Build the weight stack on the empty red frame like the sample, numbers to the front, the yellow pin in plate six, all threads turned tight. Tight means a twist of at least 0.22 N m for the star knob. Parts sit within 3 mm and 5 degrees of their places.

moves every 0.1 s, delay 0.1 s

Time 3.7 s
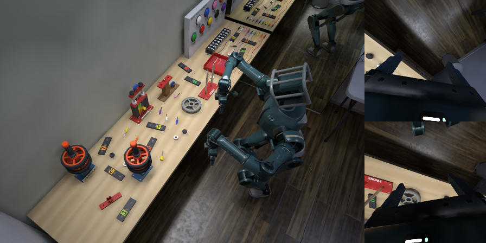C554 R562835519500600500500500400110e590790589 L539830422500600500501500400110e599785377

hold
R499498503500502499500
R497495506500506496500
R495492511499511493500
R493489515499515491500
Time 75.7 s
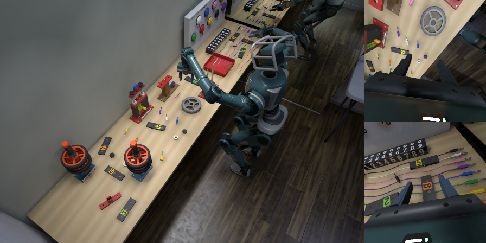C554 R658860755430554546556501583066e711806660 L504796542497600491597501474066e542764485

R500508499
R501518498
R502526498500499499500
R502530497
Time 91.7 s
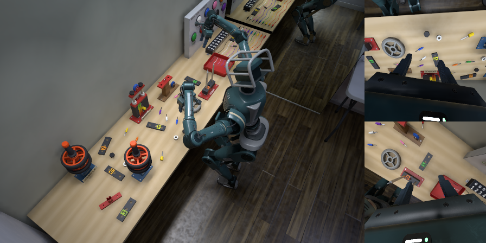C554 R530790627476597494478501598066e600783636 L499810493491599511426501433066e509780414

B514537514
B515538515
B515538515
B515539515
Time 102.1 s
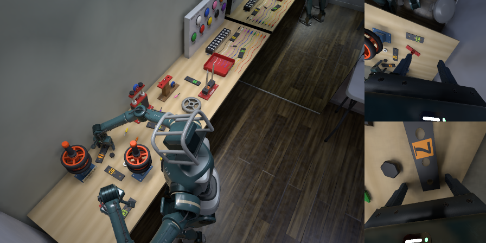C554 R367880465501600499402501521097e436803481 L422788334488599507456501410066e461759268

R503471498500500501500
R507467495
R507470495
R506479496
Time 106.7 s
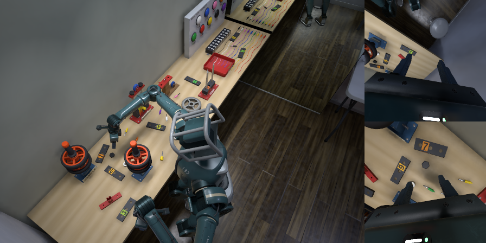C554 R388841452478597493475501597066e455786507 L456788321487599503481501402066e511759266

R492507503500516498500
R490509504500521497500
R490510504500525497500
R490510504500528497500
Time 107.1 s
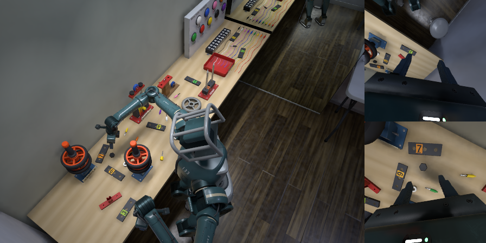C554 R385844453480598498498502600066e452787505 L456788321487599503481501402066e511759266

R489509504500529497500
R489509504499529497500
R490510504498529497500
R491509503498528497500
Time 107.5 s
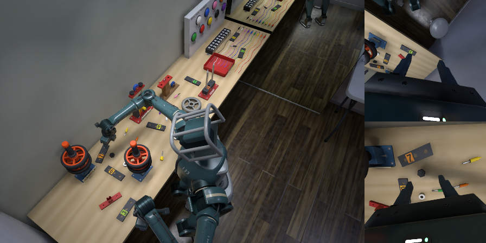C554 R381849455485599505540501591066e447788499 L456788321487599503481501402066e511759267

R491509503498529497500
R490509503498529497500e491500488
R490509503497529498500
R490508502497529499500
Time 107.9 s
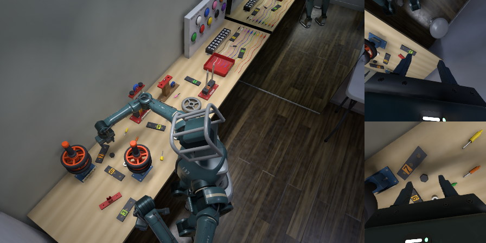C554 R376853456493600507579501561066e442790493 L456788321487599503481501402066e511759267

R490509502497529498500
R490509502497528498500
R489510502497528499500
R488510503496528500500
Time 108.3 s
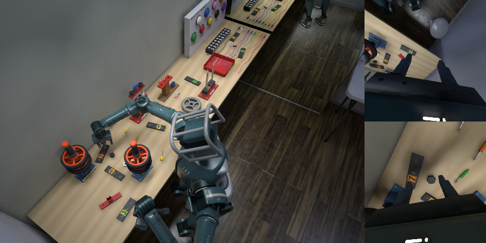C554 R372857457498600505597500526066e439792489 L456788321487599503481501402066e511759267

R488509503497526500500
R490508502498522500500
R493507501498516501500
R495504501499510501500
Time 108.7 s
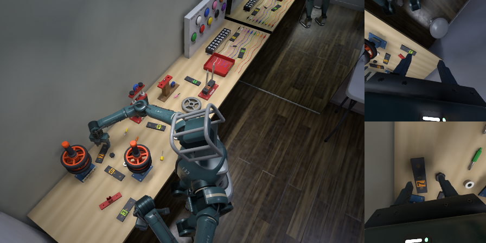C554 R367861458500600501599500487066e437794484 L456788321487599503481501402066e511759267

R497502501
R499501500500501500500
hold
hold
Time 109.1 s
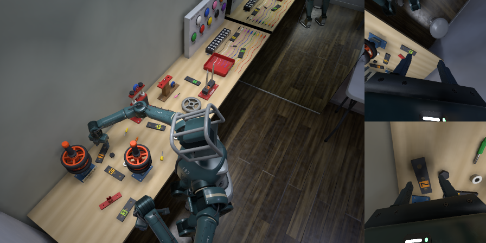C554 R366862459499600500597501477066e437795483 L456788321487599503481501402066e511759267

R498507499
R495516499499499499500
R492525499
R491529499499500499500
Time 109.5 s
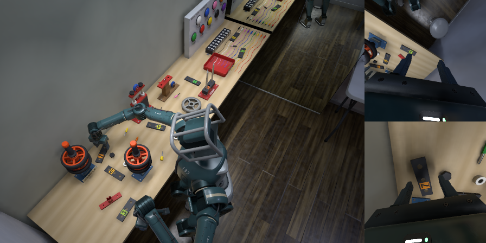C554 R364869458500600499598500478066e435798478 L456788321487599503481501402066e511759267

R493528499
R496523499
R499517499
R500511500
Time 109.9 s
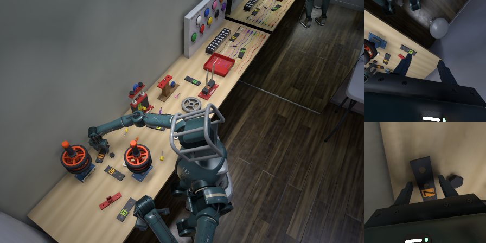C554 R362879458501600499598499478066e433804471 L456788321487599503481501402066e511759267

R499505500
R500502500
hold
hold
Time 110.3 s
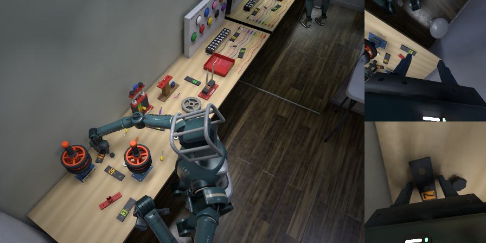C554 R362880458501600499598499478066e433805470 L456788321487599503481501402066e511759267

hold
hold
R500500500500500500463
R500501500
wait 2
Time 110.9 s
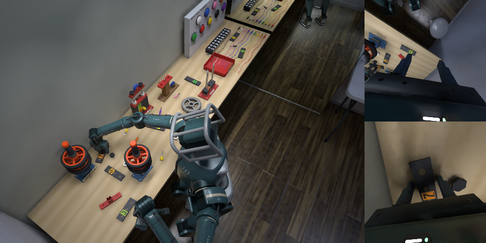C554 R362881458501600499598499478050e433805470 L456788321487599503481501402066e511759267

R500500500500500500460
R500500500500500500490
R500499500500500500490
R500493500500500500490
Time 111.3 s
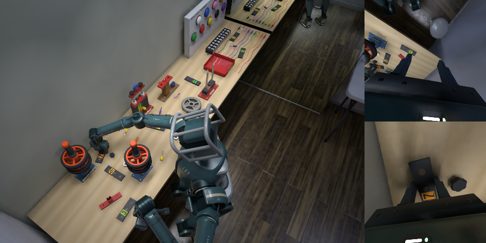C554 R362881458501600499598499478044e433805470 L456788321487599503481501402066e511759267

R500485500
R501476501
R505471501
R516470503
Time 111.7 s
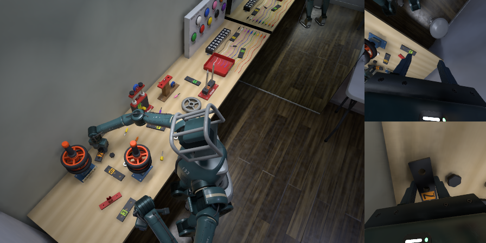C554 R362874458501600499598499478044e434802473 L456788321487599503481501402066e511759267

R527472506
R538477508500499499500
R545483508
R549490508
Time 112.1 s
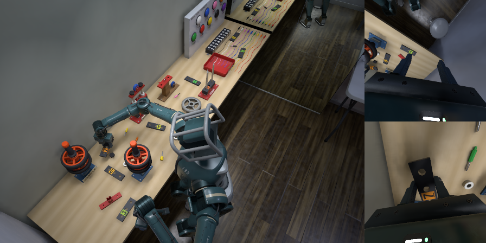C554 R378863461501600499598499479044e444795495 L456788321487599503481501402066e511759267

R550495508
R550499507499499500500
R548503506e530494526
R549507505
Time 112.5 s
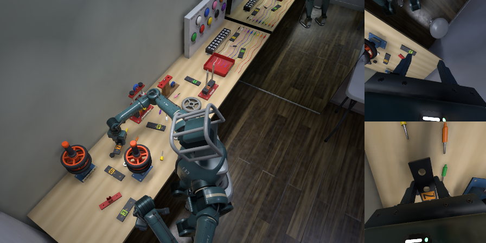C554 R400863465500600499598499480044e458792510 L456788321487599503481501402066e511759267

R549509504500500499500
R548512504500499499500
R547513504
R545514504
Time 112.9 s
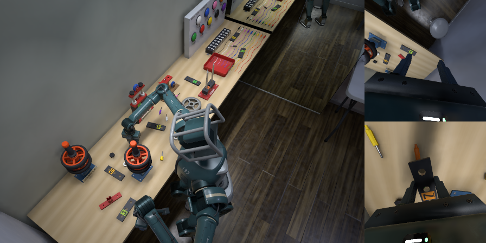C554 R421868467501600499598499480044e472792518 L456788321487599503481501402066e511759267

R542514503500500500500
R537512502
R529509502
R520506502
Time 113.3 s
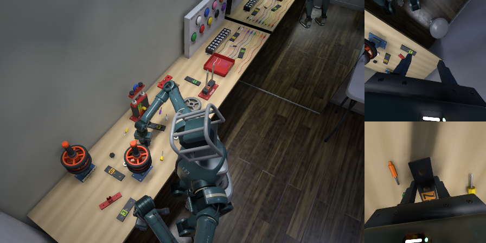C554 R437874468501600499598499480044e482791523 L456788321487599503481501402066e511759267

R514503501
R507501500500499500500
hold
hold
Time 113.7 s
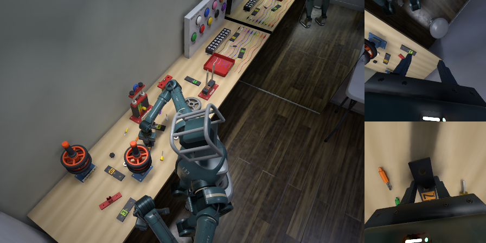C554 R441875469501600499598499481044e484791523 L456788321487599503481501402066e511759267

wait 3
R500501500
R500503500499501500500
R501504500
R501504500499500501500
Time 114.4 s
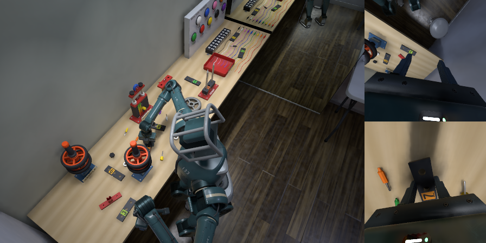C554 R441876469501600499598499481044e484791523 L456788321487599503481501402066e511759267

R500504499499500501500
R500503500
R500504500
R500504500
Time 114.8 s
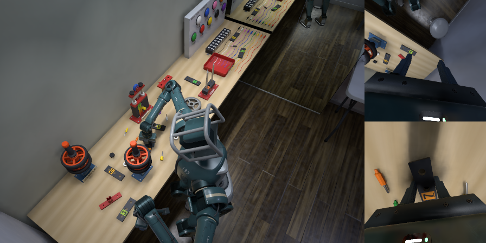C554 R441879469500600498598499480044e483791523 L456788321487599503481501402066e511759267

R500504500
R500504500
R500498500
hold
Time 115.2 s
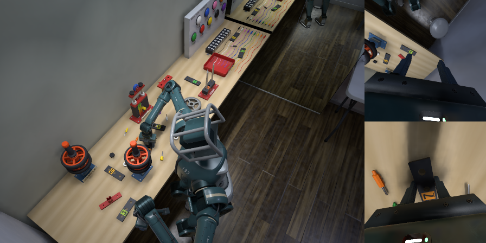C554 R441880469500600498598499480044e483791523 L456788321487599503481501402066e511759267

hold
hold
hold
hold
R500498499499500500518
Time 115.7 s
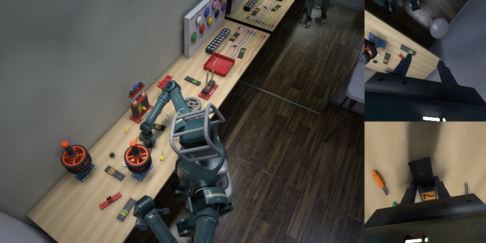C554 R441880469500600498598499480044e483792523 L456788321487599503481501402066e511759267

R500499499499500500522
hold
hold
hold
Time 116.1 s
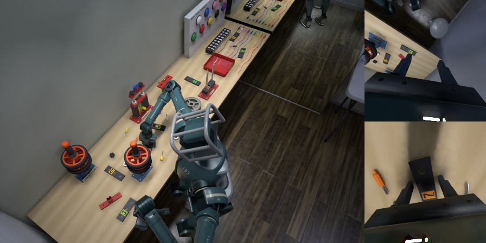C554 R441880469500600497598499480066e483791523 L456788321487599503481501402066e511759267

R500499501
R501491501
R500481500501500500500
R497472500502496500500
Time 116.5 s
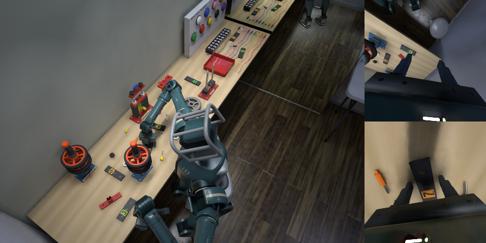C554 R441876469500600498598499480066e485790523 L456788321487599503481501402066e511759267

R493466500504490499500
R483460499508483499500
R474456499510477500500
R468455501511474501500
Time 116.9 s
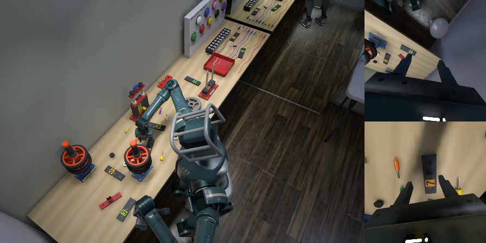C554 R434858468500600508600500504066e480790522 L456788321487599503481501402066e511759267

R465457503511474501500
R466462506509477502500
R469469510507480502500
R477479510505486502500
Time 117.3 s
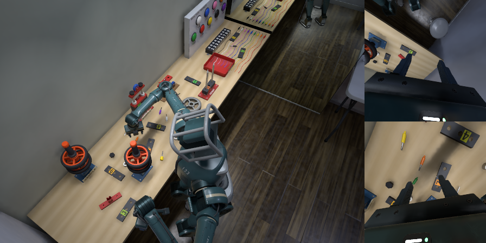C554 R419841471492598520592499539066e471789518 L456788321487599503481501402066e511759267

R484488507503492502500
R492495504
hold
hold
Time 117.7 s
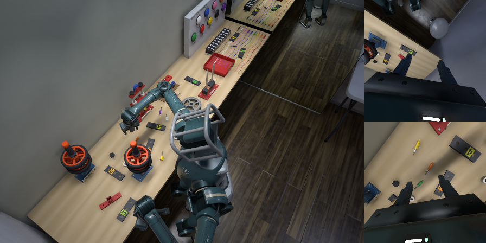C554 R415838473489597522589500546066e470789518 L456788321487599503481501402066e511759267

R500500500
B500500499
B501499492
B503498480
B505497465
B506496452
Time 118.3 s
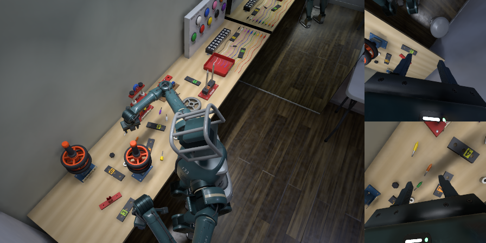C554 R417838478490597522591500542066e476789521 L452788324487599504477501403066e502759268

B507495442
B508495435
B509494430
B509494428
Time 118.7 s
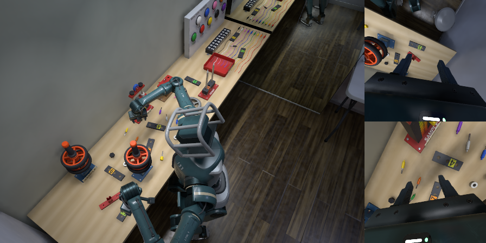C554 R429838496494597524596500527066e492789529 L439788338488599506462501408066e482759275

B508494431
B508494437
B507495444
B506496453
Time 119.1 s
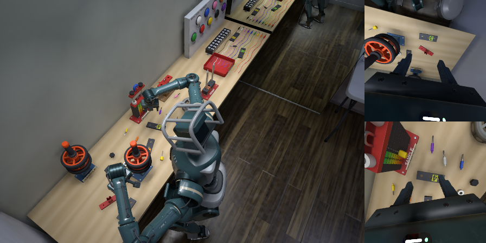C554 R448838517499597524600500506066e517789536 L425788361489599508443501418066e454759289

B504497467
B502499482
hold
hold
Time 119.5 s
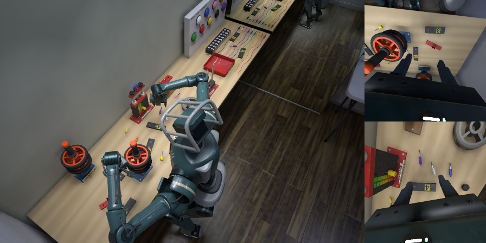C554 R460838526501597524600500495066e530789537 L420788374490599509435501424066e440759299

hold
hold
R498502497501496500500
R496503494502491500500
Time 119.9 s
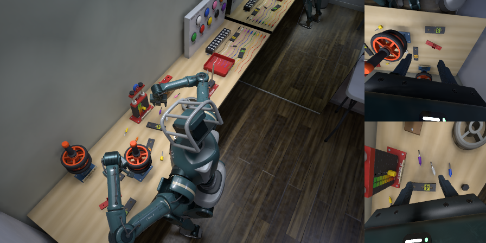C554 R459838526501597525600500496066e529789537 L420788373490599509435501424066e441759299

R494505491504485500500
R492506488505480500500
R490507486505476501500
R489508485506473502500
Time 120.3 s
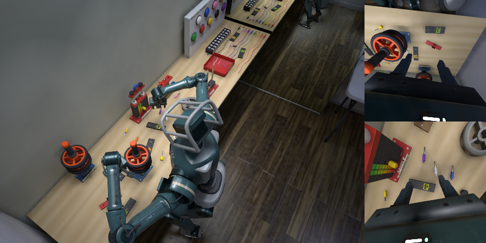C554 R457840522495596529599500517066e528789537 L420788373490599510435501424066e441759299

R490508485506472502500
R490508485506472503500
R491507485505473504500
R491507484505473504500
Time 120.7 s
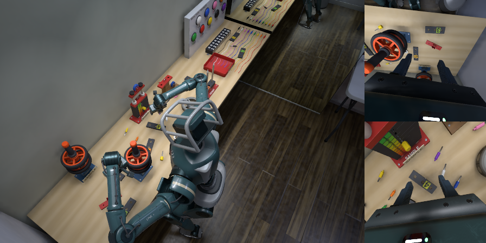C554 R452844514476592532580500560066e529791537 L420788373490599510435501424066e441759299

R491506484505473505500
R491506484504472506500
R492506484503472506500
R492506483503472506500
